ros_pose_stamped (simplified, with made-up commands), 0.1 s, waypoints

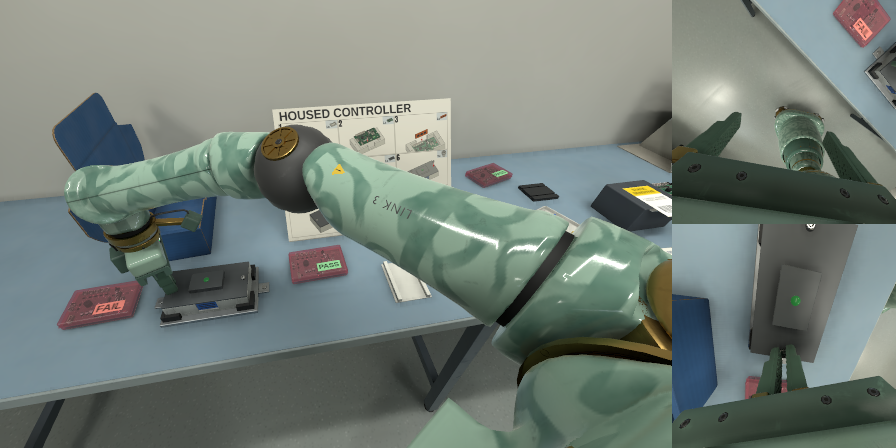R 610 -17 54, 0 -1 -100, -100 9 0, 8. L 456 242 242, 0 0 -100, 0 -100 0, 110. Base. Head -39 41. Camera 158 -53 497, 58 -47 -66, -63 -78 0
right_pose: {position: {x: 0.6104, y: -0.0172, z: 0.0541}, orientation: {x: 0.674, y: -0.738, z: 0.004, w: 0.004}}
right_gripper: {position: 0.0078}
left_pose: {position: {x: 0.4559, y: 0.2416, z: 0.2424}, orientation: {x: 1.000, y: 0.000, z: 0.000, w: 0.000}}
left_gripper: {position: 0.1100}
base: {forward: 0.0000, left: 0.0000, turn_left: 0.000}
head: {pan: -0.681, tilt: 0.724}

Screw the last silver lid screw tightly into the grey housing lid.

right_pose: {position: {x: 0.6118, y: -0.0170, z: 0.0542}, orientation: {x: 0.712, y: -0.702, z: 0.005, w: 0.004}}
right_gripper: {position: 0.0148}
left_pose: {position: {x: 0.4555, y: 0.2418, z: 0.2423}, orientation: {x: 1.000, y: 0.000, z: 0.000, w: 0.000}}
base: {forward: -0.0002, left: 0.0006, turn_left: 0.000}
head: {pan: -0.665, tilt: 0.719}
